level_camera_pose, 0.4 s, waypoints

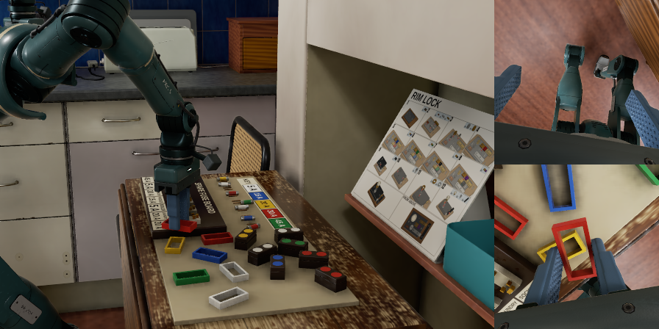R -131 460 1211, 0 100 0, -34 0 -94, 31. L -564 218 1680, 0 100 0, 80 0 -60, 110. Base. Camera 1294, 0 27 96, 100 -1 0
R467615553500600500466500406031 L359555670500600500580500440110 B500500500

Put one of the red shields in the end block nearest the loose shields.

R468615574500600501503501400029
